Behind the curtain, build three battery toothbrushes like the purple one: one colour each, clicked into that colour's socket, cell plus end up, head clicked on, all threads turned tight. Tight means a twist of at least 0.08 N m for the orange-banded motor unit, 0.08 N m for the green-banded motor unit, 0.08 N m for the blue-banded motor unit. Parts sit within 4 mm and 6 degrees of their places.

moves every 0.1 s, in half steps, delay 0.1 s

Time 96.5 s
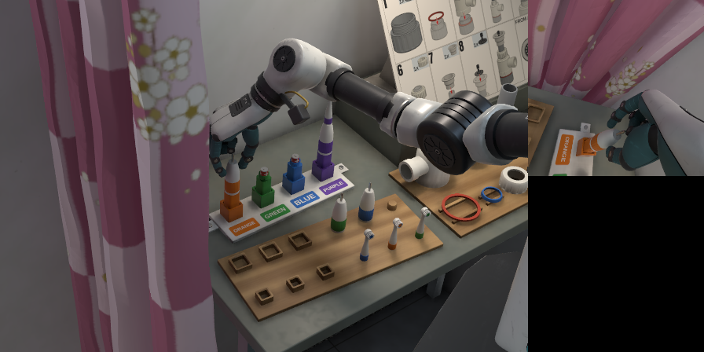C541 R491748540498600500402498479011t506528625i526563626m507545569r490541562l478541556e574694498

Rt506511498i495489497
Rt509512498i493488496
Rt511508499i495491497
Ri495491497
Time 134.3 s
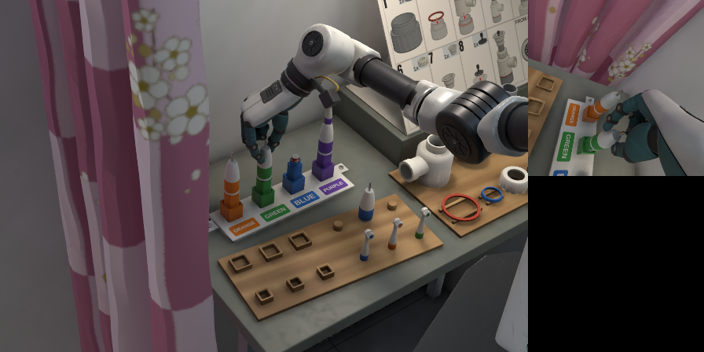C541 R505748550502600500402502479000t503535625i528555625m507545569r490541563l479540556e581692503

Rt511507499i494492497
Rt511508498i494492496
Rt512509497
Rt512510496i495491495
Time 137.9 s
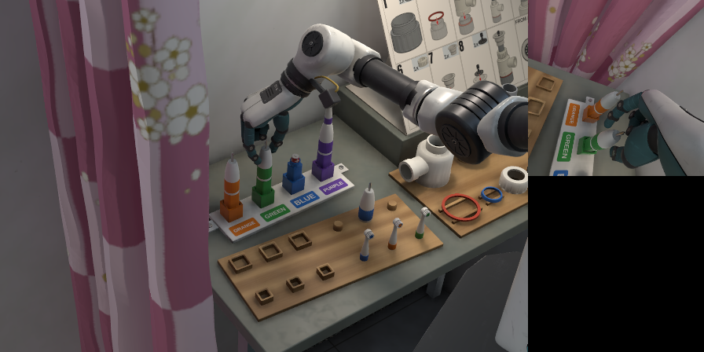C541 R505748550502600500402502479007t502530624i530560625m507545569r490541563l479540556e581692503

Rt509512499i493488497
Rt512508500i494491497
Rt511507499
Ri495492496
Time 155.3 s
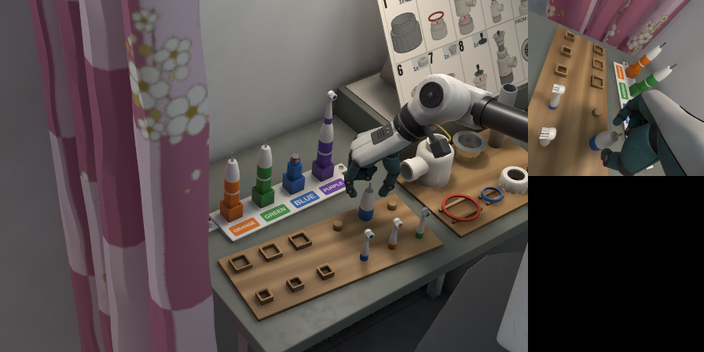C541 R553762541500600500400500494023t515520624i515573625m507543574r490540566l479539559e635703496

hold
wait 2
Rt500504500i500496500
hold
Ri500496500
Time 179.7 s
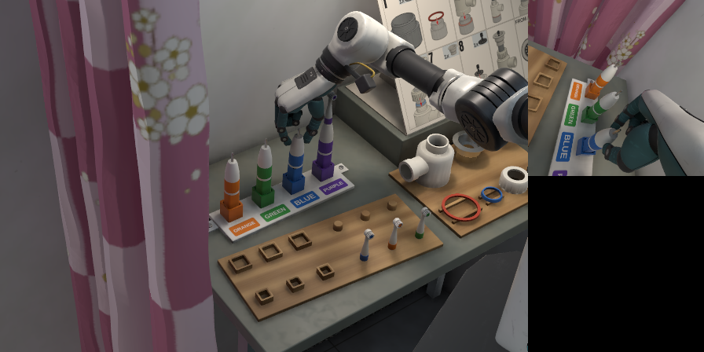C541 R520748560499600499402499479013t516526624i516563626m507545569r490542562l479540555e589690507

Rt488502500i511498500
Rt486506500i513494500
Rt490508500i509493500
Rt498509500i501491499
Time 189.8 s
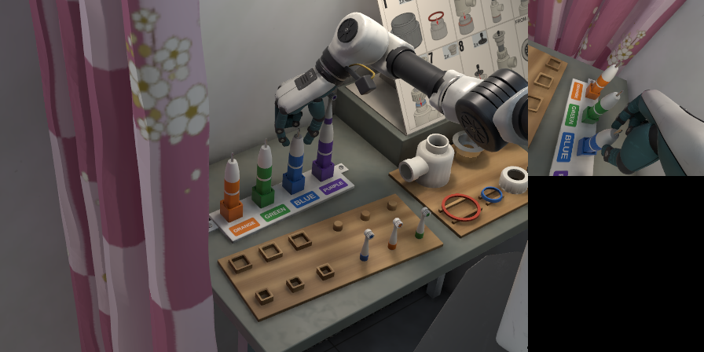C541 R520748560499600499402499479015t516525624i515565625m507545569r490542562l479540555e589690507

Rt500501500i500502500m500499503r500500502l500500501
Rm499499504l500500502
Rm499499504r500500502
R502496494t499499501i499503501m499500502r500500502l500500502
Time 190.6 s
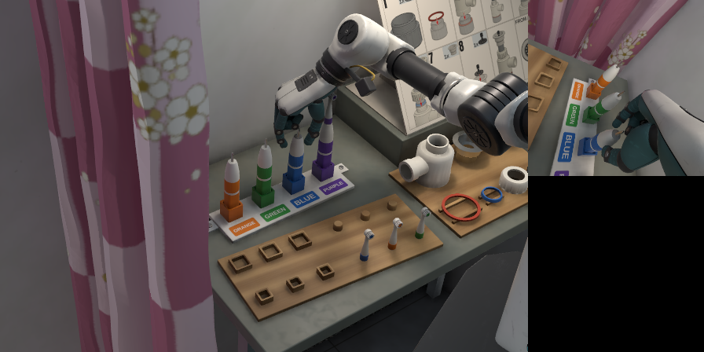C541 R520748559500600500402500479017t515524625i515569626m506543574r490541565l478540558e590692507

Rl501499501
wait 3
R501496496
R502496494
hold
hold
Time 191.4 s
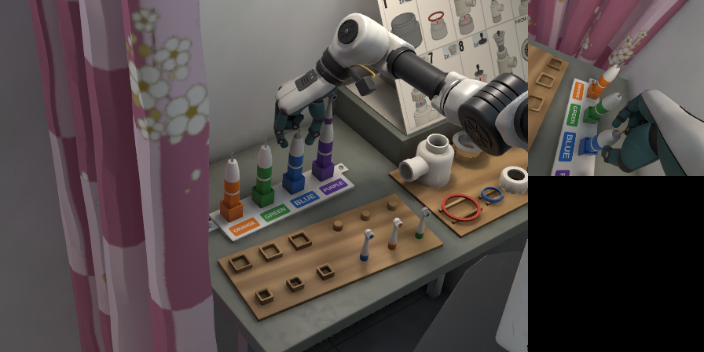C541 R520748559500600500402500479017t515524625i515570625m506543574r490541566l479539560e591692507

hold
Rt500507499i500496500
hold
Rt500506500i500496500
Rt500499500i500496500
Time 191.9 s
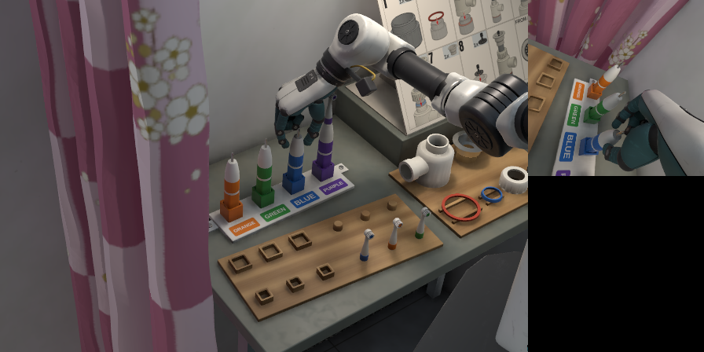C541 R520748559500600500402500479012t515528624i515567625m506543574r490541566l479539560e591692507

Ri500496500
Ri500495500
Ri500495500
Rt500505499i500496499
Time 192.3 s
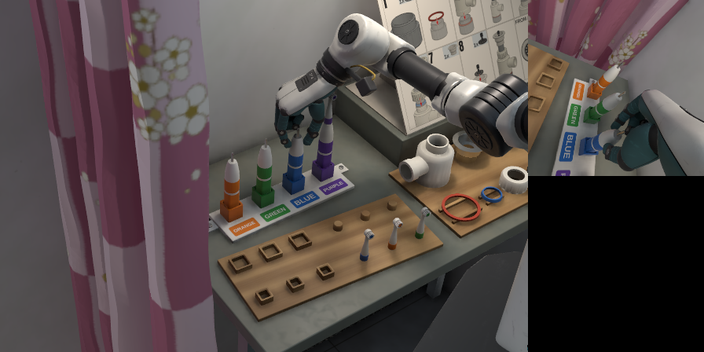C541 R520748559500600500402500479011t515528624i515563626m506543574r490541566l479539560e591692507

Rt501511498i501492497m500500497r500500497l500500498
Rt501509498i501493497l501500497
Rt501509498i501492498m500500497r500500497
R500496500502502501500t501509498i501492498m500500497r500500497l501501497
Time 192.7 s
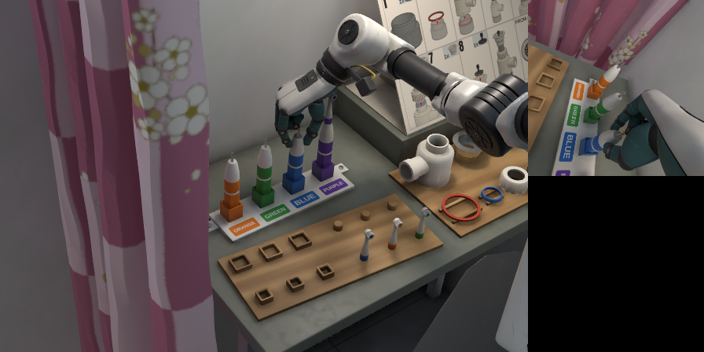C541 R520748559500600500402500479008t515529624i515561625m506543572r490540564l479539558e591692507

R498494503502504501500m500500497
R497496505500508500500t501510498i502491497m500500497r500500497l500500498
R498496503500510500500m500500497r500500497l500500498
R500496500502516501500i501490497m500500497l500500498
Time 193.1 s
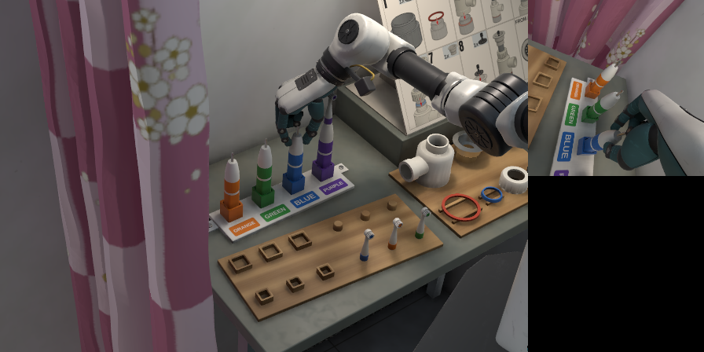C541 R520748560500600500402500482008t515530624i516561625m506544569r490540561l479540555e590692507

R501496498502524501500t501511497m500500497r500501497l500501498
R501496498500532500500m500500497l500501498
R501494498500534500500t503512497
R501496498500536500500i502488496m500501498r500501499l500501499
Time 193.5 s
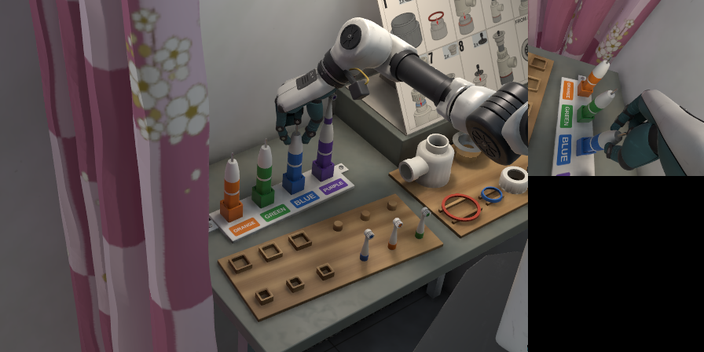C541 R520748560500600500400500497008t513530624i515561625m506544565r490541557l479541552e594695505

R501496498500536500500t505514496i502486495
R502496497500536500500t506516495i503485494r499501499
R502494497502534501500t507518494i503484494r499501499
R501494498502526501500t507519494
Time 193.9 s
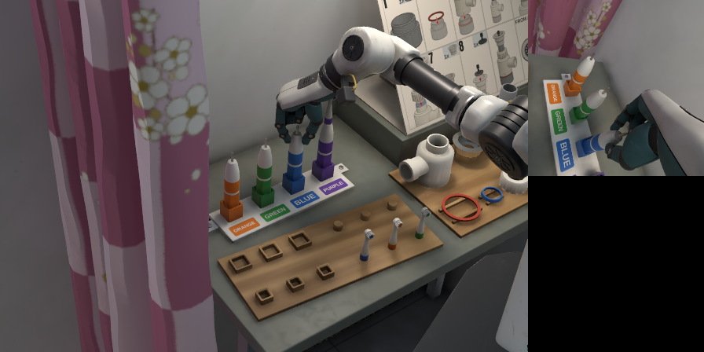C541 R520748561500600500402500522008t512530624i516560625m506545563r490542556l478542551e599699503

R501494498500518500500
R499494497500512500500t508518494r500501500
R499496497500512500500
R501496496500510500500
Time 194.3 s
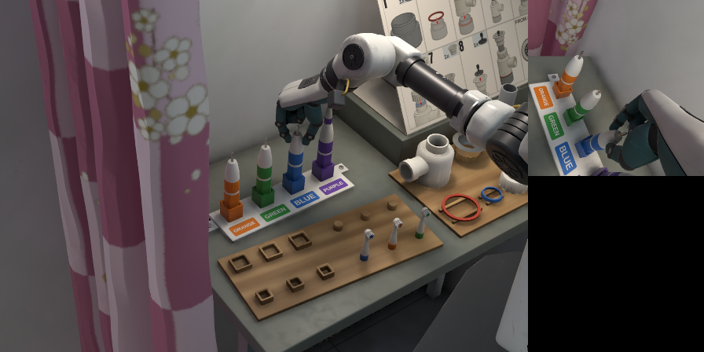C541 R520748561500600500407500536007t511530624i517560625m506545563r490543556l478542551e602701502

R502494497501510498500
R501494498501508498500t510519494
R501494498500508500500
R501494498500506500500
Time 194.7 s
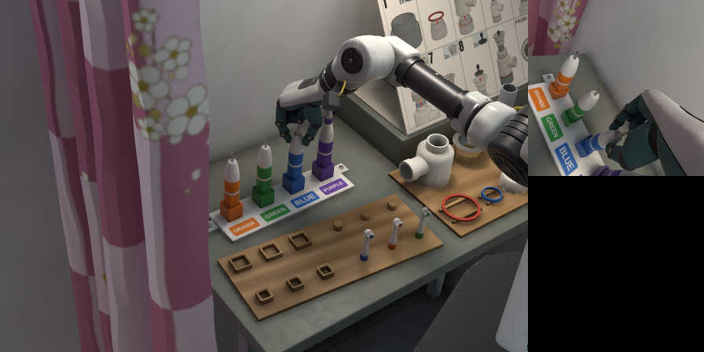C541 R520748561500600500409500542007t512530624i518560625m506545563r490543556l478542551e602702501

R501496498500506500500
hold
R501496496502504501500
Rt511519494
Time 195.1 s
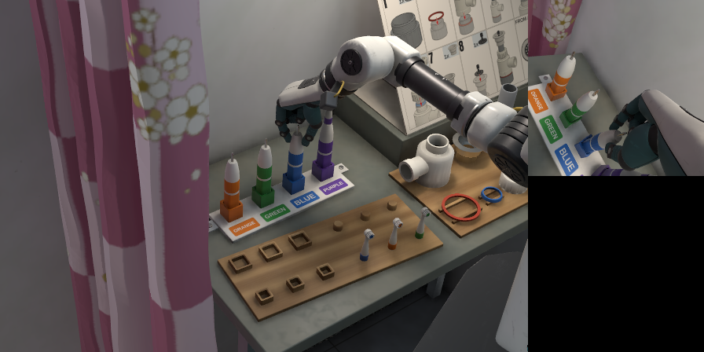C541 R520748561500600500411500545007t512530624i518560625m506545563r490543556l478542551e602702501

hold
R501494498500502500500
hold
hold
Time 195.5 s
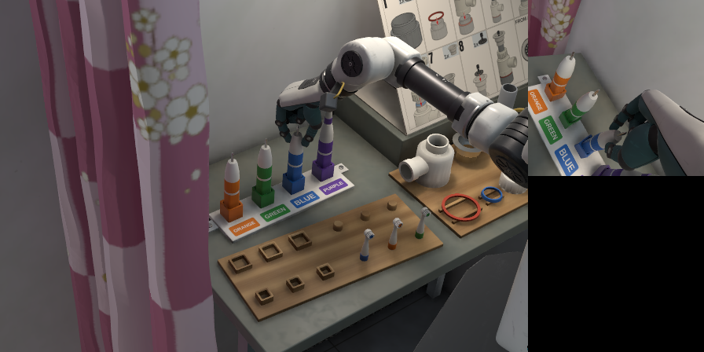C541 R520748561500600501411499546007t513530624i518560625m506545563r490543556l478542551e603702501

Rt506510498i500492498
Rt499500500i500500501
Rt500498500i500502500
Rt500496500i500504500
Rt501495500i499507499m500499503r500499502l500499501
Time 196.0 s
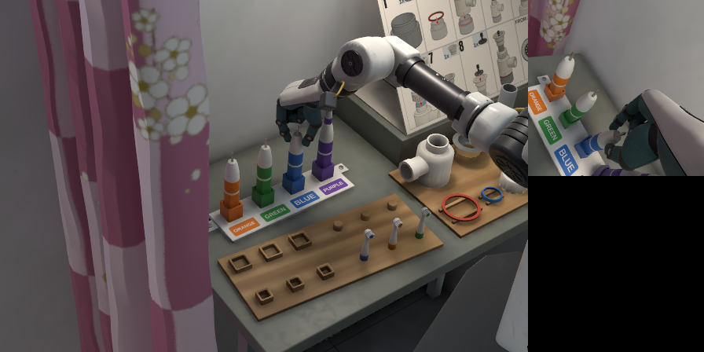C541 R520748561500600501411499546010t512528624i517561626m506545563r490543556l478542551e603702501

Rt502496500i499507500m500500506r500500504l501497503
Rt502498500i498504500m500500506r500499504l501498505
Rm500500506l500499503
Rm500499505r500497504l500500502
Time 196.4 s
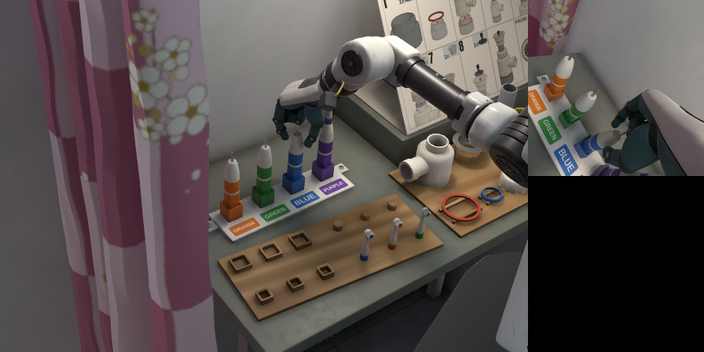C541 R520748561500600501411499546018t514524624i516569625m506544568r490542560l479539554e603702501

Rr500498504l500501503
Rt501501500r500499505
Rm500500501r500500502l501500502
Rr500500502l501500501
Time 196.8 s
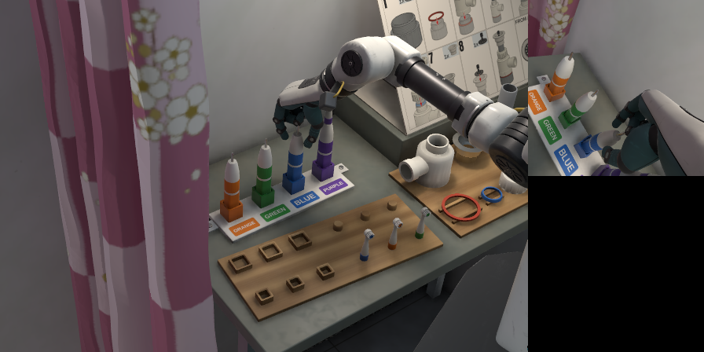C541 R520748561500600501411499546017t515524624i515569625m506543573r490540564l478540558e603702501

Rt500496500i500504500m500500501l500500501
Rl500500501
hold
hold
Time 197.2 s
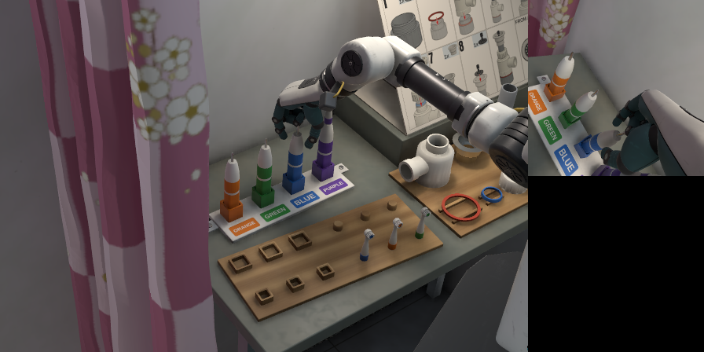C541 R520748561500600500411499546022t515521624i515573625m507543574r490540566l478540559e603702501

R499494497
R501476496
R501454496
R502436497
R507434493498496499500
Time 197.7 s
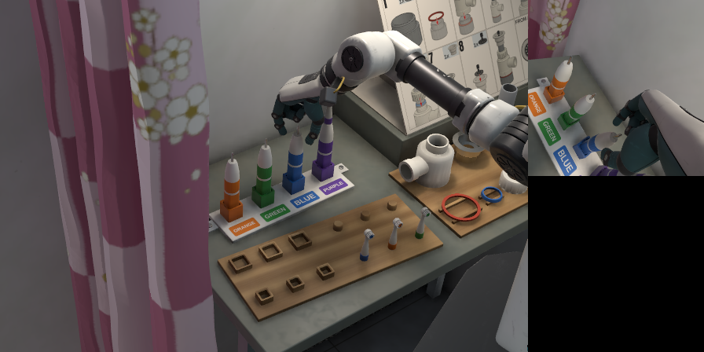C541 R520744560500600501411499546023t515520624i515573625m507543574r490540566l478539559e603702502

R531440472498486499500
R556454449500476500500
R576472433500472500500
R581484430500472500500
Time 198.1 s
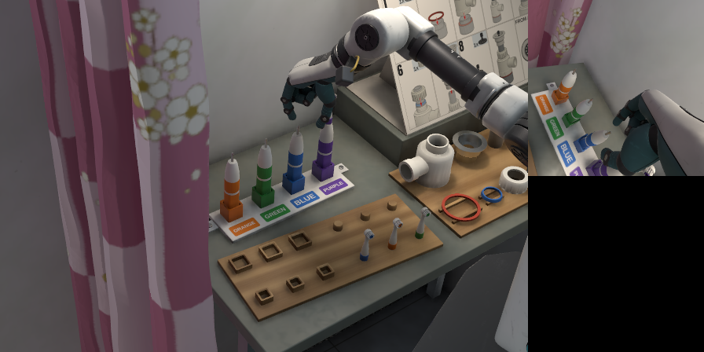C541 R525733556500600501408500539023t515520624i515573625m507543574r490540566l478539559e612699504

R568490439498476499500
R545492455498482499500
R520494475498490499500
hold
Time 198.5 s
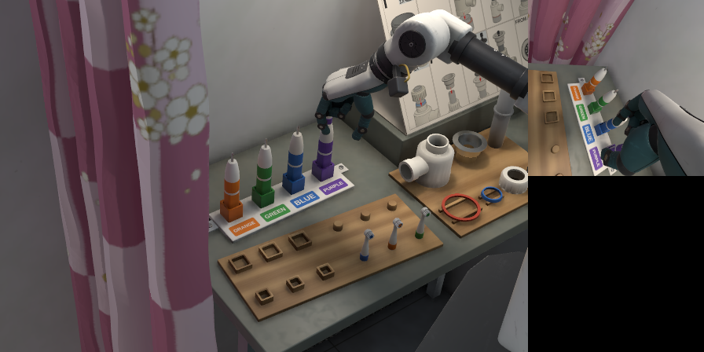C541 R539731544500600501403500523023t515520624i515573625m507543574r490540566l478539559e630695504

R499498497
hold
hold
hold
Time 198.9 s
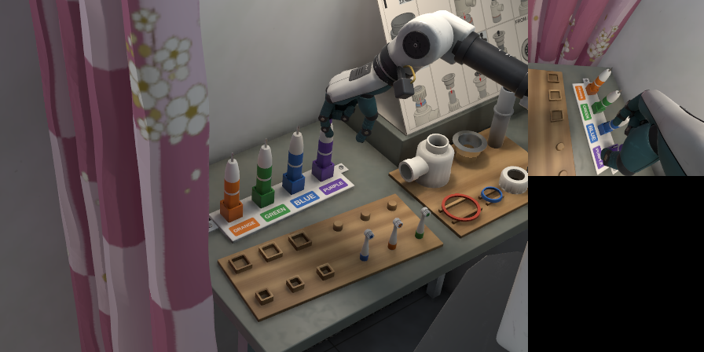C541 R539731543500600500402500521023t515520624i515573625m507543574r490540566l478539559e631695504

hold
R500498500
hold
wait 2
Rt500499500i500502500m500500501
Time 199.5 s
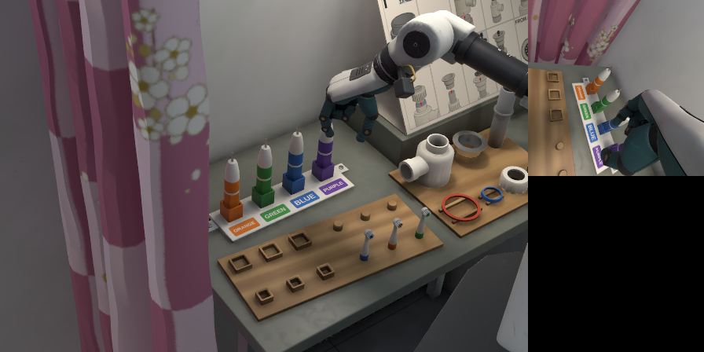C541 R540731543500600500402500521023t515520624i515573625m507543574r490540566l478539559e631695504

Rt500492502i501510502m499501512
Rt500481502i504519502m498512533
Rt500473499i507527499m499542546
Rt500476497i506522497m501555537
Ri505512497m502544517
